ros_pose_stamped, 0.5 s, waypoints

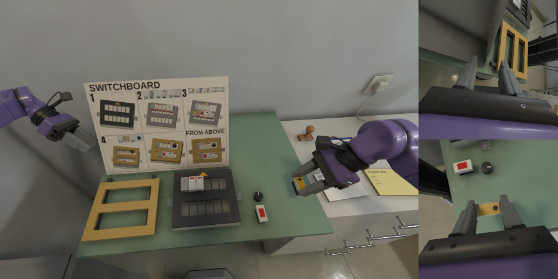R 350 -271 96, 1 50 -86, 100 -1 1, 44. L 519 355 102, -32 -73 -61, -87 -3 49, 40. Base. Camera 127 -6 554, 65 -4 -75, -6 -100 0
right_pose: {position: {x: 0.3503, y: -0.2709, z: 0.0965}, orientation: {x: -0.684, y: -0.682, z: -0.188, w: 0.180}}
right_gripper: {position: 0.0437}
left_pose: {position: {x: 0.5185, y: 0.3554, z: 0.1017}, orientation: {x: 0.708, y: -0.550, z: 0.111, w: 0.429}}
left_gripper: {position: 0.0400}
base: {forward: 0.0000, left: 0.0000, turn_left: 0.000}

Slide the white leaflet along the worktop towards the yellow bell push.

right_pose: {position: {x: 0.3514, y: -0.2711, z: 0.0959}, orientation: {x: -0.684, y: -0.682, z: -0.185, w: 0.180}}
right_gripper: {position: 0.0338}
left_pose: {position: {x: 0.5222, y: 0.3141, z: 0.0923}, orientation: {x: 0.708, y: -0.550, z: 0.100, w: 0.432}}
base: {forward: 0.0000, left: 0.0000, turn_left: -0.001}
